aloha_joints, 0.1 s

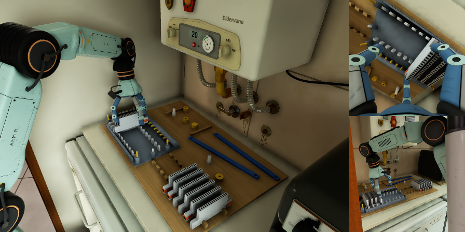R joints -30 14 85 -18 78 -53, 438 180 100, -1 -24 -97, 3 97 -24, 111, tips 0 -62 146, 56 32 146, -56 32 147. Torso joints 105. Base. Camera 119 -526 580, 50 69 -53, 82 -58 1
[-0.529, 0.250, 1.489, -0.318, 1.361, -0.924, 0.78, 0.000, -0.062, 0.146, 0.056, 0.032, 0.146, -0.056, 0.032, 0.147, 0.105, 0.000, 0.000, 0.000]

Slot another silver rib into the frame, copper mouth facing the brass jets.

[-0.525, 0.253, 1.505, -0.315, 1.336, -0.921, 0.67, 0.000, -0.063, 0.146, 0.043, 0.030, 0.146, -0.043, 0.030, 0.147, 0.105, 0.000, 0.000, 0.000]
